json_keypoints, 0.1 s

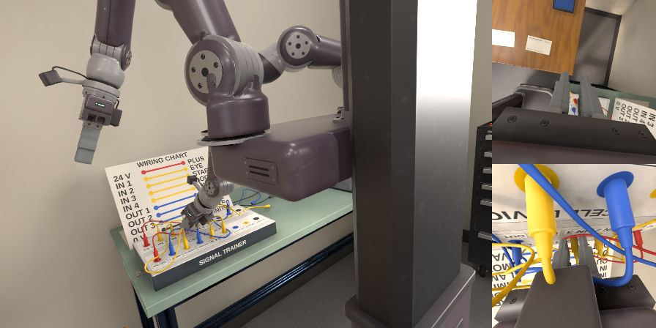R 451 171 888, 71 25 -66, -34 94 0, 18. L 303 407 1178, 0 43 -90, 100 1 0, 18. Base. Camera -330 429 1240, 81 -54 -22, -57 -81 -12
{"right": {"points": [366.7, 140.5, 967.7, 457.7, 153.0, 888.2, 445.0, 188.4, 888.1]}, "left": {"points": [302.7, 356.2, 1286.6, 321.6, 407.4, 1178.1, 284.0, 407.2, 1178.0]}, "base": [0.0, 0.0, 0.000]}

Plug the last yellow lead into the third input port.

{"right": {"points": [362.7, 138.9, 970.4, 453.9, 151.5, 891.1, 441.2, 186.8, 891.0]}, "left": {"points": [302.5, 356.5, 1286.4, 321.5, 407.7, 1177.9, 283.9, 407.5, 1177.8]}}
